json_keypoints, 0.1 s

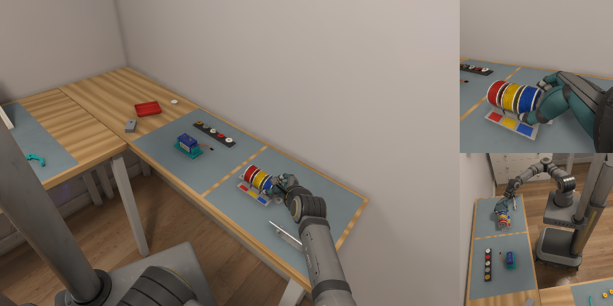R 452 239 45, -27 68 -68, 93 38 0, 51, tips 13 7 105, 18 70 105, 3 70 105. Base. Camera 73 -167 629, 37 66 -66, 89 -44 6
{"arm": {"points": [484.9, 157.5, 127.0, 419.4, 225.2, 44.8, 484.7, 251.8, 44.9], "thumb": [12.9, 6.7, 104.5], "index": [17.5, 70.1, 105.1], "middle": [3.1, 69.5, 105.3]}, "base": [0.0, 0.0, 0.000]}

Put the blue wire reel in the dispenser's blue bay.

{"arm": {"points": [485.2, 156.9, 124.0, 418.3, 224.1, 41.8, 486.5, 251.8, 41.9], "thumb": [12.9, 5.2, 104.5], "index": [17.5, 72.4, 105.1], "middle": [3.1, 71.7, 105.4]}, "base": [0.0, -0.1, 0.000]}
